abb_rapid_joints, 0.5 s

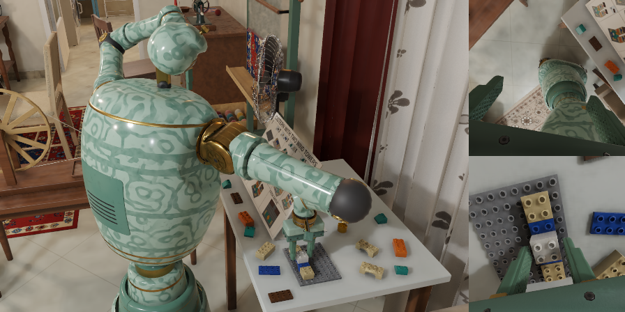R joints 24 89 -58 136 -148 73 162, 279 -362 44, 0 -1 -100, -81 58 0, 42. L joints 127 54 -73 127 -109 141 -153, 351 219 430, 0 1 -100, 0 -100 -1, 110. Torso joints 274. Base. Camera -592 -867 932, 66 58 -49, 65 -76 -1
T_ROB_R: MoveAbsJ [23.6,88.7,-57.7,136.5,-147.6,73.3,162.1], vmax, fine, tool0;
T_ROB_R: g_MoveTo 42.5;
T_ROB_L: MoveAbsJ [126.6,54.0,-73.1,126.7,-108.6,140.8,-153.0], vmax, fine, tool0;
T_ROB_L: g_MoveTo 110.0;
Set_torso [273.7];
Set_base [0.0,0.0,0.0];

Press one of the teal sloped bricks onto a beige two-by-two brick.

T_ROB_R: MoveAbsJ [25.0,90.7,-56.3,138.6,-145.4,74.8,161.9], vmax, fine, tool0;
T_ROB_L: MoveAbsJ [126.6,54.0,-73.1,126.8,-108.6,140.8,-153.0], vmax, fine, tool0;
Set_base [-0.1,-0.1,0.0];
